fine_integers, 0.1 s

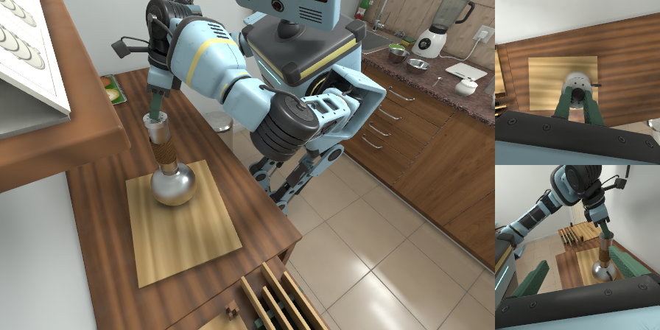R 414 -55 437, 11 94 -32, 99 -9 7, 110. L 553 138 352, 36 0 -93, -22 -97 -9, 22. Base. Camera 548 673 713, -29 -60 -75, -92 39 5
41418,-5532,43660,-15063,-14430,-11496,11000,55287,13764,35174,-30203,3605,-5623,2160,0,0,0

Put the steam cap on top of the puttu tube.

41418,-5488,43659,-15065,-14432,-11493,11000,55281,13984,34779,-30965,3485,-5608,1022,-10,0,0
